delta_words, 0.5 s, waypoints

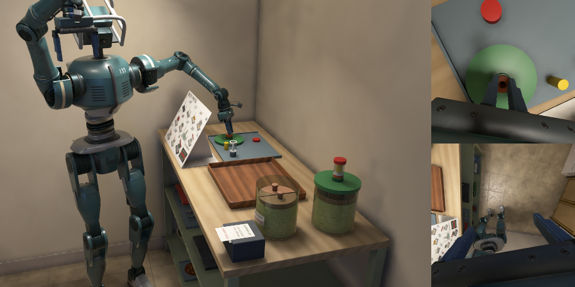R -447 248 1368, 0 100 0, -78 0 -63, 110. L 84 794 2128, 25 97 -9, -35 0 -94, 18. Base. Camera 1721, 0 38 93, 100 0 0

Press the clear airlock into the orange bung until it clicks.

R right 0 L right 6 up 47 near 137 tipaway 6 cw 29 tipleft 8 open 38 B500500500
